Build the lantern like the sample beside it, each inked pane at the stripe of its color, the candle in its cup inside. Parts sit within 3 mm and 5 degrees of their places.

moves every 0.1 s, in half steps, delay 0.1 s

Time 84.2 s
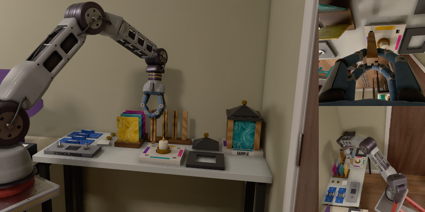C512 R493579563495597475597499478015t518485645i518516646m482505642r482495642e438484513

hold
hold
hold
R499506501
R500512503
R500514503
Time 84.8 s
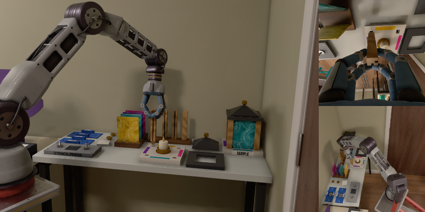C512 R493580563495597475597499477015t518485645i518516646m482505642r482495642e437484513

R501512501
R500514500
R500518500
R500520500
R500518500
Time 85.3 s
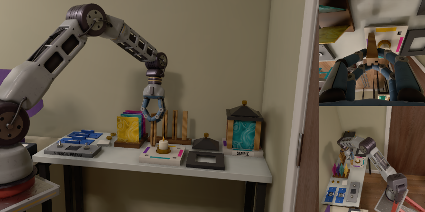C512 R493584563495597475597499477015t518485645i518516646m482505642r482495642e438485515

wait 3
Rt500520491i500469485m500480489r500520489
Rt500507498i500489496m500493497r500507497
Rt500499500i500500501m500500501r500500501
R500500500i500501500m500500499r500500499
Rt500500499m500500499r500500499
Rt500500499i500500499m500500499r500500499
Rt500498500i500502500m500502500r500498500
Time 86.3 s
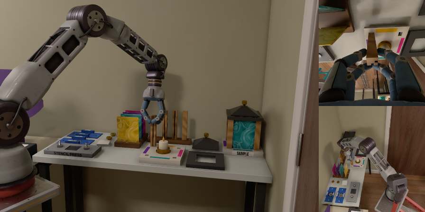C512 R493586563495597475597499477020t518483646i518519647m482507642r482493642e439486515

Rt500497500i500503500m500503500r500497500
Rm500502500r500498500
R500486500i500501500m500507502r500493502
R500470500m500509503r500491503
R500452500t500499501m500509503r500491503
